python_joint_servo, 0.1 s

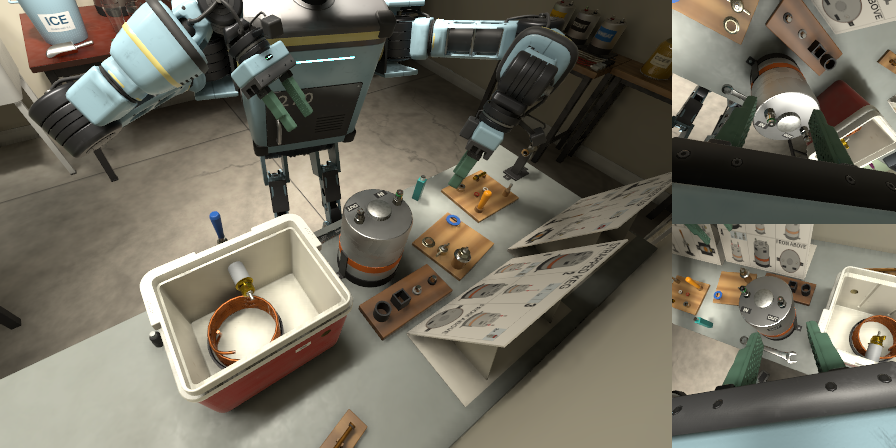R joints 108 46 -47 142 88 -91 50, 357 -110 1196, 49 47 -74, 70 -71 2, 50. L joints 126 50 -95 102 111 -80 -85, 490 201 1092, 3 -30 -95, 68 -69 24, 60. Torso joints 457. Base. Camera 900 -241 1542, -60 25 -76, 32 94 6
right.servo_j([1.880, 0.800, -0.820, 2.484, 1.536, -1.580, 0.874])
right.gripper.move(0.050)
left.servo_j([2.203, 0.874, -1.654, 1.788, 1.935, -1.400, -1.482])
left.gripper.move(0.060)
torso.move(0.457)
base.move(0.000, 0.000, 0.000)

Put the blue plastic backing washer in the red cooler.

right.servo_j([1.859, 0.790, -0.825, 2.438, 1.551, -1.572, 1.027])
right.gripper.move(0.058)
left.servo_j([2.166, 0.941, -1.670, 1.856, 1.883, -1.404, -1.558])
left.gripper.move(0.065)
